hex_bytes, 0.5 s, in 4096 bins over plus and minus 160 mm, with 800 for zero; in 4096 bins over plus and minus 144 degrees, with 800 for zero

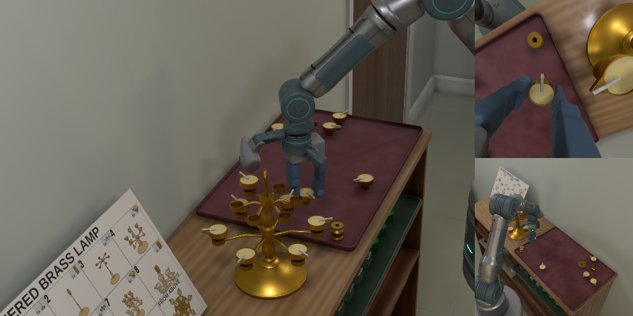R 76 1021 1521, -1 100 0, -94 -1 -35, 39. Base. Camera 1961, -3 51 86, 100 6 0

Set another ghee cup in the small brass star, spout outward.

99D8A82CB800800800ACC800800800
